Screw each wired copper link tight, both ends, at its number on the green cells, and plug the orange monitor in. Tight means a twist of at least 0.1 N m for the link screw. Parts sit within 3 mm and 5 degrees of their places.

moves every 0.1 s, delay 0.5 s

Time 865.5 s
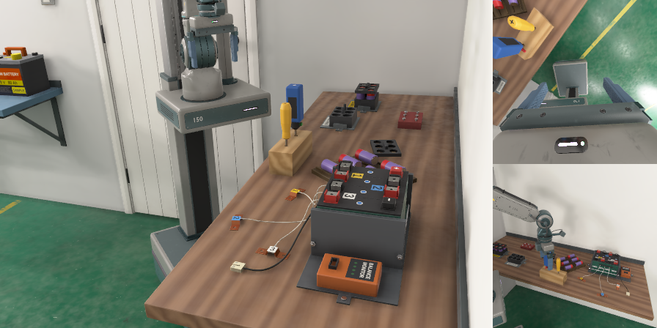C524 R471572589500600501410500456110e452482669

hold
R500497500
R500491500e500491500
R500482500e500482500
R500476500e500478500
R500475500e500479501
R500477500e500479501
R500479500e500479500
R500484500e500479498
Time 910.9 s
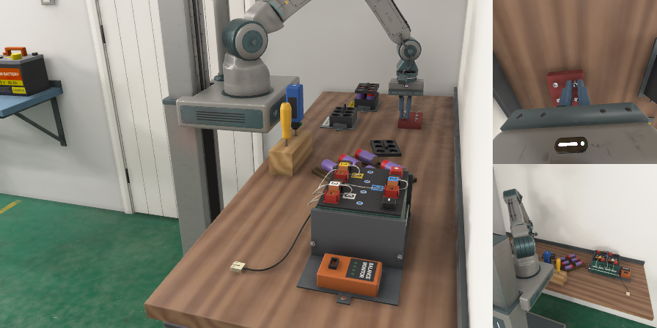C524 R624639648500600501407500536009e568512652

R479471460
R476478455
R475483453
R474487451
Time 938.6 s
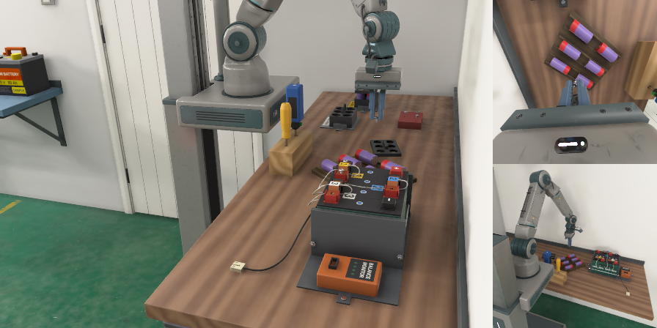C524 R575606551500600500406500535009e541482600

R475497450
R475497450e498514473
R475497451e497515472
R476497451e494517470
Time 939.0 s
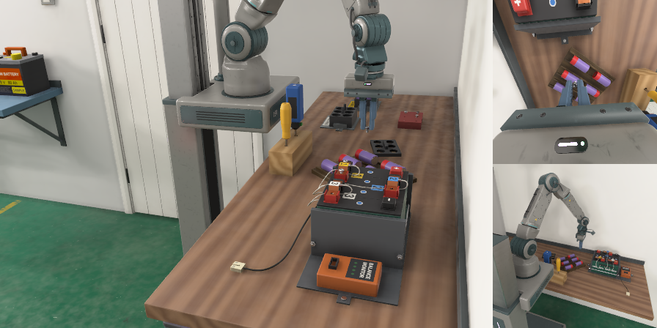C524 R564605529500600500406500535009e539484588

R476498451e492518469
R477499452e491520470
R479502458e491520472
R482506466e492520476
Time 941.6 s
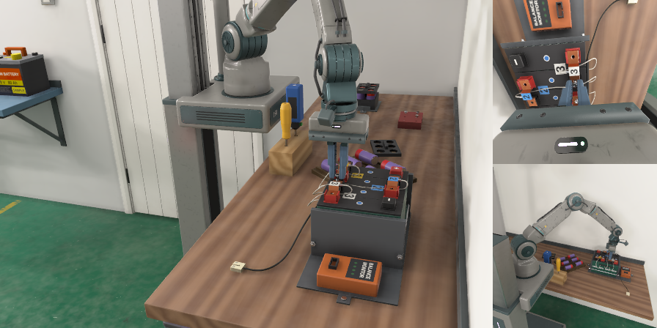C524 R539611477500600500406500535009e532507553

hold
hold
R500500500500500500511
hold
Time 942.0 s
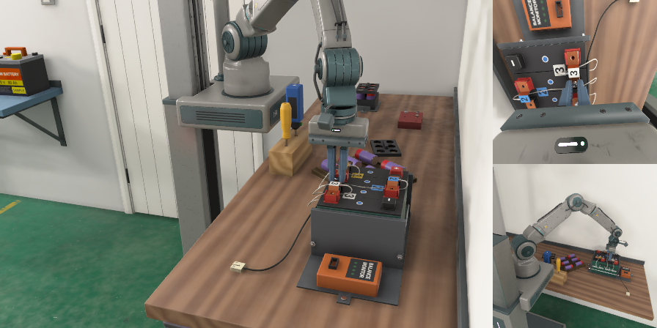C524 R539613477500600500406500535009e532508552

hold
hold
hold
hold
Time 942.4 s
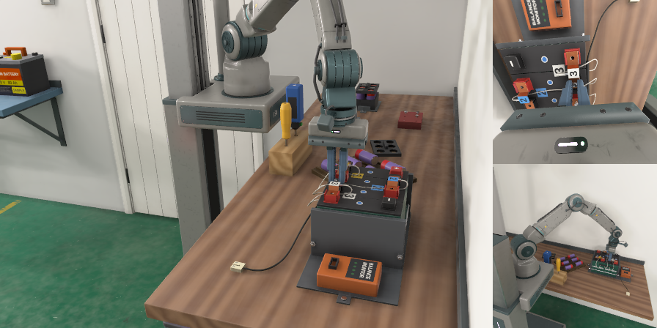C524 R538614477500600500406500535012e532508552

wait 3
R500497500
R500493500
R500487501
R501484502
R505486509
R510489518
R516493528
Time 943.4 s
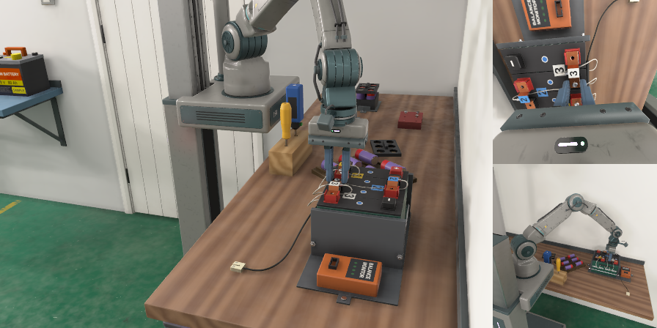C524 R539613477500600500406500535020e532508552

R520496536
R525499542
R527501546
R527503548
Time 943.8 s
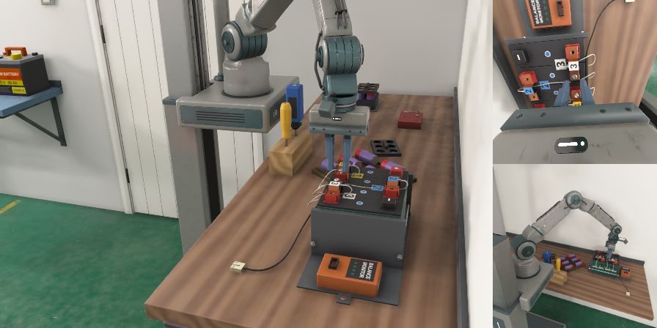C524 R540607480500600500406500535020e532504555

R527503549
R528503549
R528503549
R527503548500500499500
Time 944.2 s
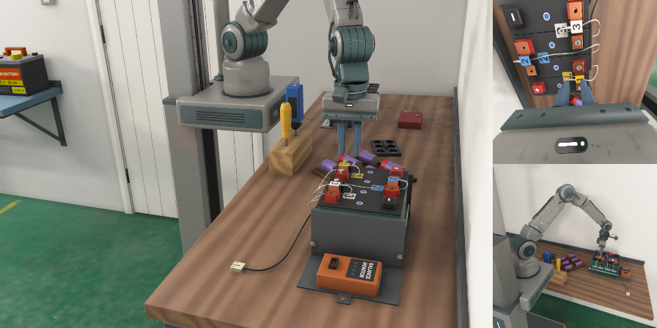C524 R549606496500600500406500535020e535496565

R527503548
R527503548
R528504548
R528504548
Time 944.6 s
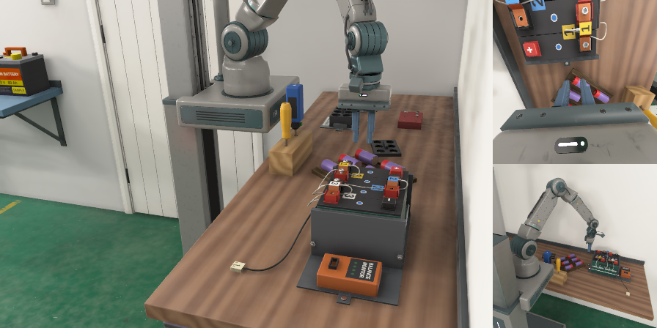C524 R561607517500600500406500535020e540490578

R528503548
R527503549
R527503548
R527503548
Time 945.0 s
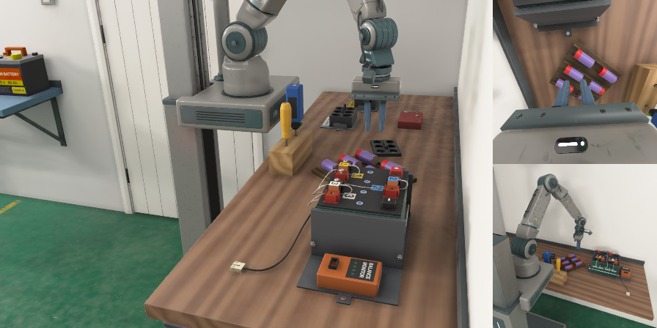C524 R573608538500600499406501535020e543486591

R528503548
R528503548
R527503548
R527503548
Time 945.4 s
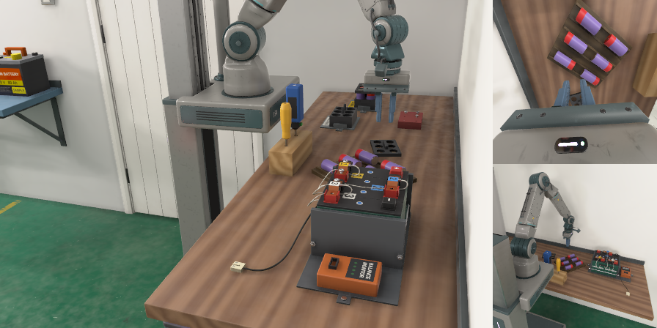C524 R584610559500600499406500535020e546485603

R528503548
R528504549501501499500
R527503549
R527503548
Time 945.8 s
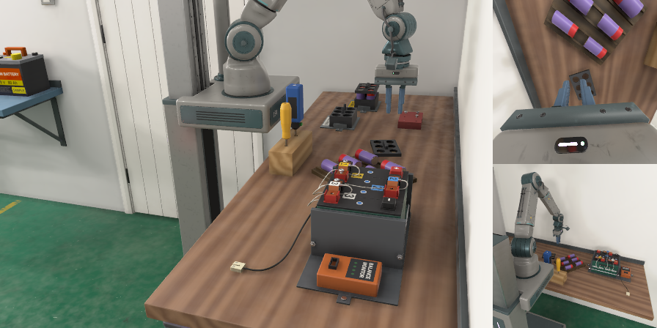C524 R596611580500600499406500535020e550485615

R528503548
R527504548
R527504548
R527505548
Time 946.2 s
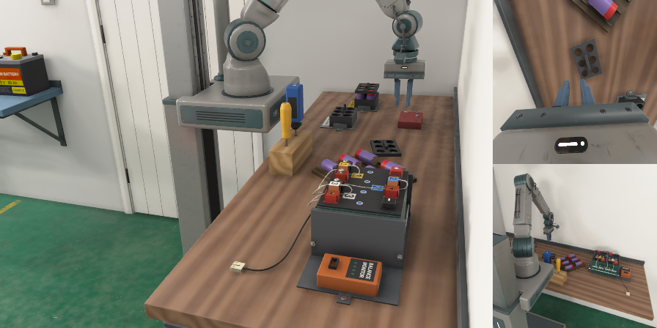C524 R608613602500600500407500536020e554488626

R527508548
R527513547
R525517544
R521522537
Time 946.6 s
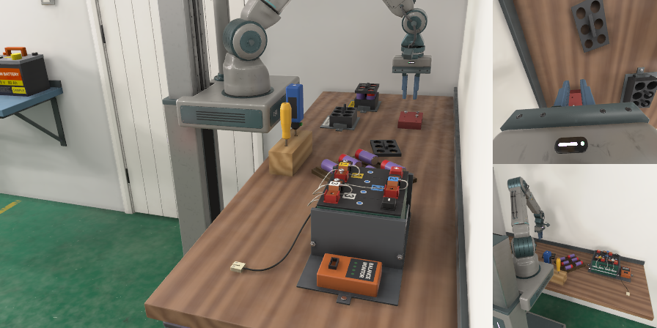C524 R621615625500600500407500536020e558495641

R517526528
R510529516
R504527507
R501520502
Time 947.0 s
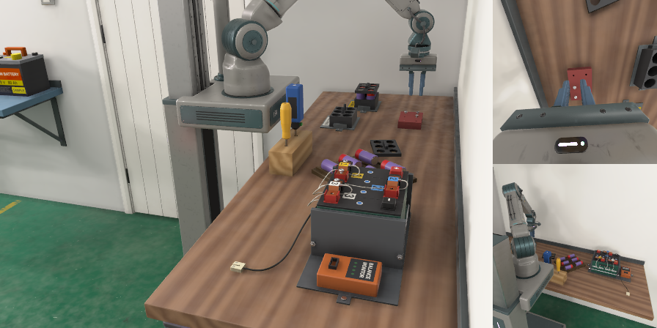C524 R632620645500600500407500536020e564506651

R500513500
hold
hold
hold
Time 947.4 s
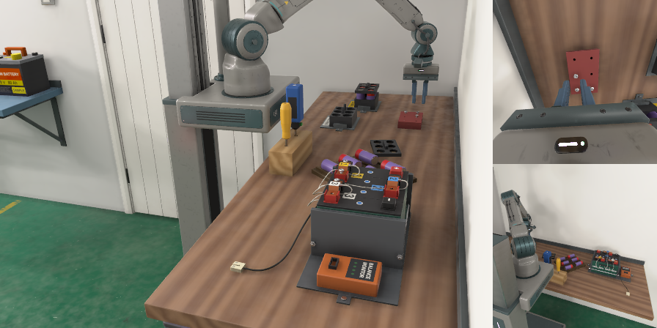C524 R637630654500600500407500536020e568515655

hold
hold
R499503500
R499507500
